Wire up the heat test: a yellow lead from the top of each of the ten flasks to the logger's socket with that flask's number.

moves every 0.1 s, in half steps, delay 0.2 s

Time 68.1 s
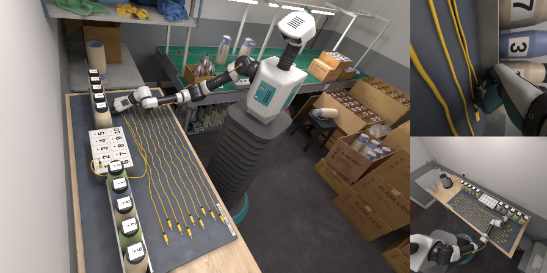C543 R412715501452576543432498427000t516536605i518559606m507544568r490540561l479540555e526674524

R507508503m500500497r500501497l500501498
R507500503
R505490504i502488495m500500497l500501498
R507476505
R512454507500500500500m500501498r499501499l500501499
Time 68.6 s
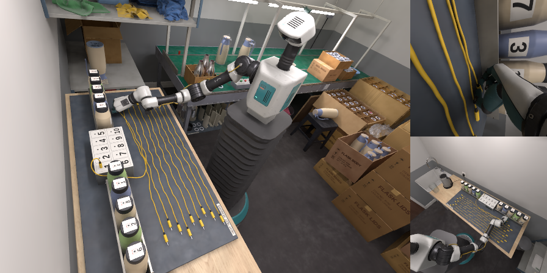C543 R412715501453577543432499427000t516536605i518559606m507544565r490540558l479540553e526674525

R526436512494504500500t501507496i501492497l500501499
R544426519478512496500t501505497i501495498r499501499
R558424515465518491500t501506497r500502499
R560426493457522490500t501508496i501494497
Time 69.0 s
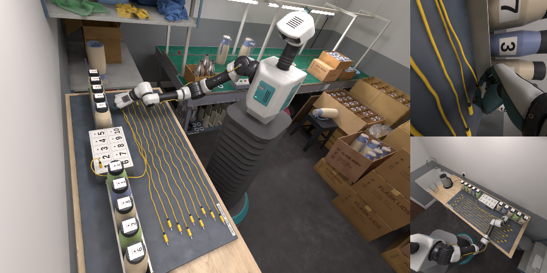C543 R414710502453577543431499427001t517535606i518558607m507544563r490541556l478541551e526673531

R558430466453524489500t501509495i501492496
R552436442451526488500t502510494i502491495
R544440429451526488500t502512493i502490494
R536446422451526488500
